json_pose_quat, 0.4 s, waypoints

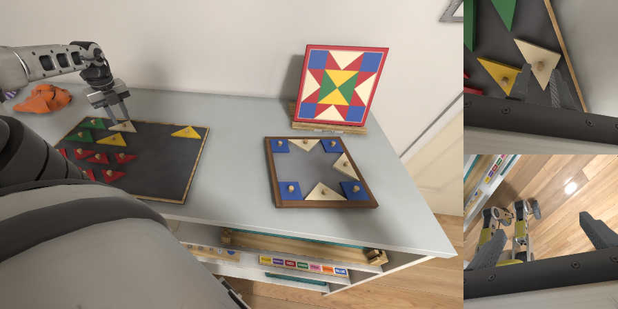R 274 -297 1059, 0 0 -100, 0 -100 0, 110. L 278 689 852, 0 1 -100, 99 -13 0, 29. Base. Head 39 47. Camera 102 50 1253, 53 43 -74, 63 -78 0
{"right": {"position": [0.274, -0.297, 1.059], "rotation": [0.000, 1.000, -0.001, 0.000], "gripper": 0.110}, "left": {"position": [0.278, 0.689, 0.852], "rotation": [0.002, -0.751, -0.661, -0.002], "gripper": 0.029}, "base": [0.000, 0.000, 0.000], "head": [0.681, 0.828]}

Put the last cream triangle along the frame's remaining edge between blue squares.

{"right": {"position": [0.274, -0.296, 1.059]}, "left": {"position": [0.277, 0.691, 0.834]}, "head": [0.680, 0.828]}
